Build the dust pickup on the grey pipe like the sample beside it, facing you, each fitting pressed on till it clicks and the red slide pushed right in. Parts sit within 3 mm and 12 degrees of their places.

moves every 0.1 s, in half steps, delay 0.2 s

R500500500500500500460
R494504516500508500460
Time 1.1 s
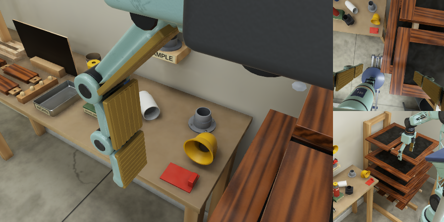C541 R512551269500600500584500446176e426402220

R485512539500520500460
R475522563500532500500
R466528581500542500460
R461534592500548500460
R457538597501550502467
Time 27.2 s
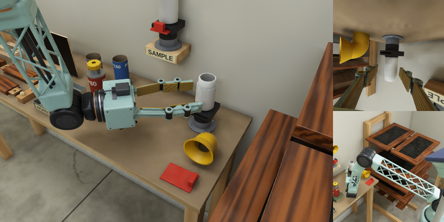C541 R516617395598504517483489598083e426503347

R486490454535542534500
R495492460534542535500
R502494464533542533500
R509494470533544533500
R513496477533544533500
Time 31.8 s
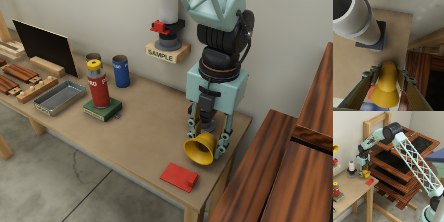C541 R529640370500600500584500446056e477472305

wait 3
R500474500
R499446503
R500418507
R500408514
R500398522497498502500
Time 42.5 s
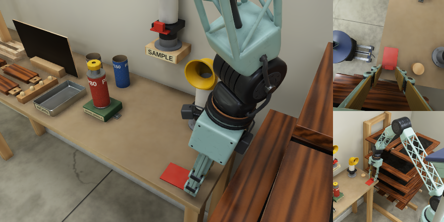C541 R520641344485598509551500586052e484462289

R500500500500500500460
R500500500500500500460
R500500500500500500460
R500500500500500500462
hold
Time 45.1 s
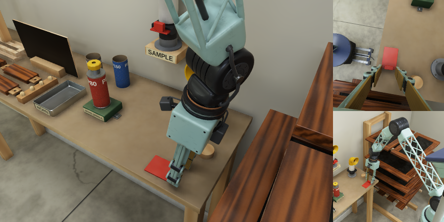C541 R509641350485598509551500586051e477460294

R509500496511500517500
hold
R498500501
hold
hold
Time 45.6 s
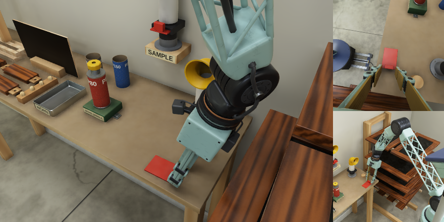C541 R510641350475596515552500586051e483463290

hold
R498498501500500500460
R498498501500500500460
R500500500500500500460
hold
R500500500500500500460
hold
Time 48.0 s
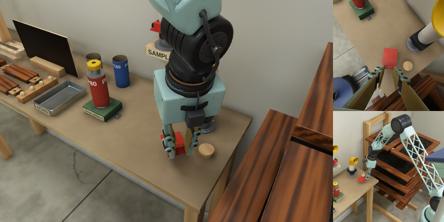C541 R509628359498598518598499520030e467449290

R497484521506552498500
R499488523507550500500
R501490523510548500500
R502494525510542500500
R505498525508534502500
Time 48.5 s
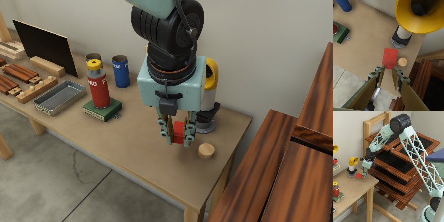C541 R508624365510597521596497471030e459446292

R510506525506522501500
R513508523504512499500
R508506516
hold
hold
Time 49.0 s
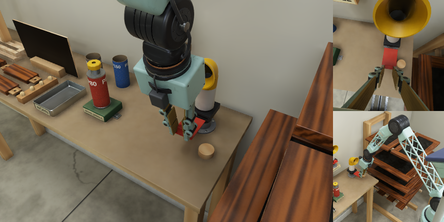C541 R510624371515596523584500446030e458447295

R499500498
hold
R502500503
R506500508
R505502511
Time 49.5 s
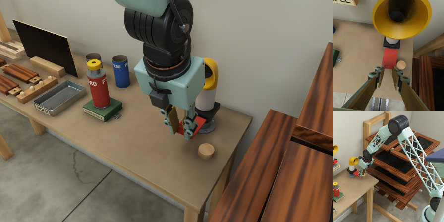C541 R511625372515596524584500446030e458447295

R505502511
R507500510502500499500
R507498510
R505500507
R501500502
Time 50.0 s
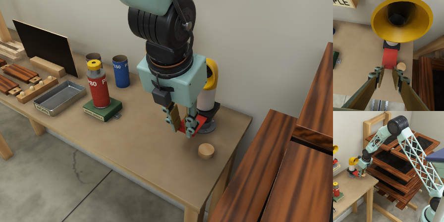C541 R512625374515596524584500446030e459449296

hold
hold
R509500513
R518500529
R525500541
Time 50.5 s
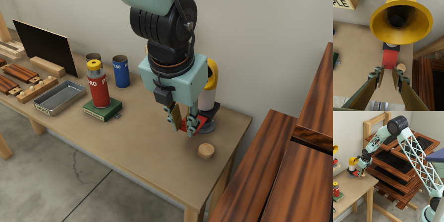C541 R513625375516596524584500446030e459449297

R525500541
R524500539
R521500534
R516500528
R514500520
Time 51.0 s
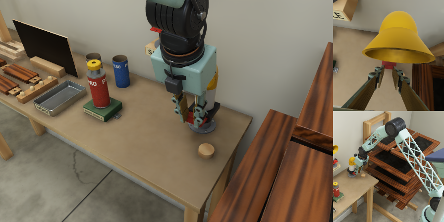C541 R519625384515596523584500446030e461455301

R509500513
R506500508
R506500508503500498500
hold
hold
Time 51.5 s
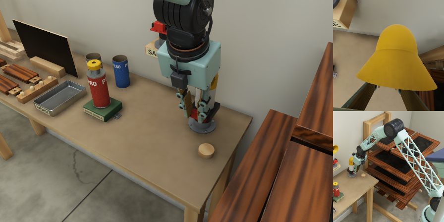C541 R521625388515596523584500446030e462457303

hold
R503500505
R501500502503500498521
hold
hold
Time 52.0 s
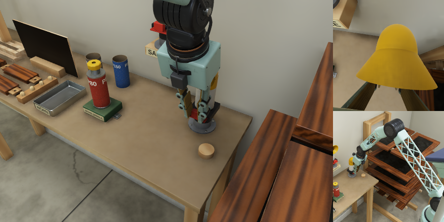C541 R521625388515596524584500446030e462457303

hold
hold
hold
R499496498
R494478492
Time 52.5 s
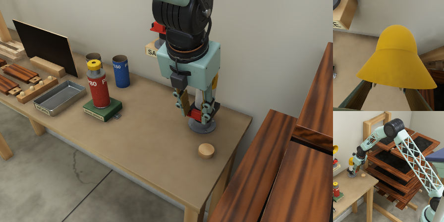C541 R521625389516596524584500446051e462457302

R489458483
R484450472
R478454464500500500538
R473454458
R472452456
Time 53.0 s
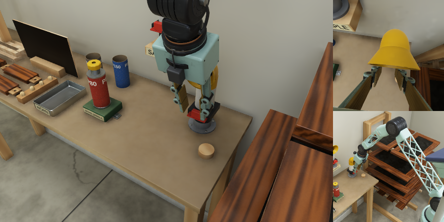C541 R519618385516595525584500446051e459451298

R478460464497500502500
R485474479
R493488490
hold
hold
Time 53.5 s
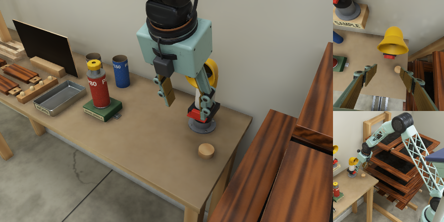C541 R513607376516595525584500446089e453439289

hold
hold
hold
hold
hold
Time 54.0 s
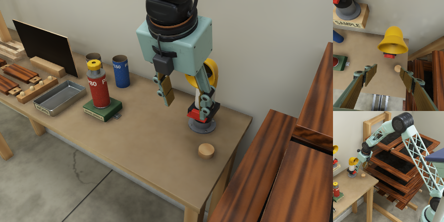C541 R513606375516596524584500446089e453439289

hold
hold
hold
hold
hold
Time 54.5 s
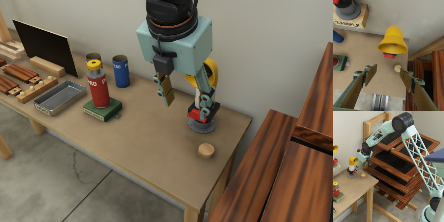C541 R513607375516596524584500446089e453439289

hold
hold
hold
hold
hold
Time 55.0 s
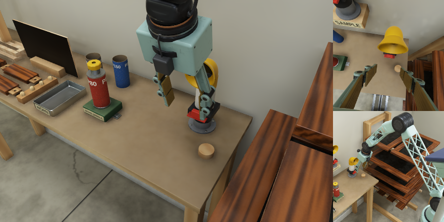C541 R513607375516596524584500446089e453439289

done
